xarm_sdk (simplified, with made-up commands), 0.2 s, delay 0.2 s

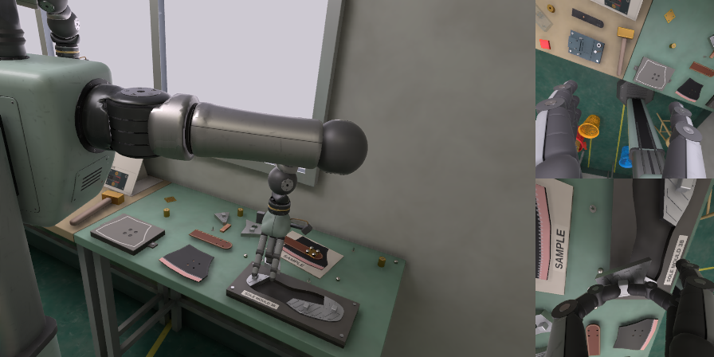R 323 -462 77, -11 1 -99, -99 10 11, 8, tips 0 -15 128, 23 78 145, 0 11 130, -23 89 140. L 446 190 395, 0 0 -100, 0 -100 0, 126, tips 0 76 145, 23 -74 147, 0 -74 147, -23 -74 147. Base. Camera -495 -558 701, 90 14 -42, 19 -98 8
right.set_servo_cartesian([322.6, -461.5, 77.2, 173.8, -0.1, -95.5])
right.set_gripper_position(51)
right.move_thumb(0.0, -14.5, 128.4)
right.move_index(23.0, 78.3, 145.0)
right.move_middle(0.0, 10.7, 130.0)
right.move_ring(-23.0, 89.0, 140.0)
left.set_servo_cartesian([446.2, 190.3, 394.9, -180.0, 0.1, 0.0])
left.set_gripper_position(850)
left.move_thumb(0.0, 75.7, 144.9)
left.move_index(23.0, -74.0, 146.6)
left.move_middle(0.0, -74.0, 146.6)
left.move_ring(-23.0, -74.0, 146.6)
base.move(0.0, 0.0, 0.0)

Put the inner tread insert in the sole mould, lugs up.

right.set_servo_cartesian([287.6, -535.5, 78.5, 173.8, -0.8, -112.5])
right.set_gripper_position(0)
right.move_thumb(0.0, -0.1, 118.7)
right.move_index(23.0, 78.0, 145.2)
right.move_middle(0.0, -13.1, 112.6)
right.move_ring(-23.0, 90.1, 139.6)
left.set_servo_cartesian([446.0, 190.3, 395.0, -180.0, 0.1, 0.0])
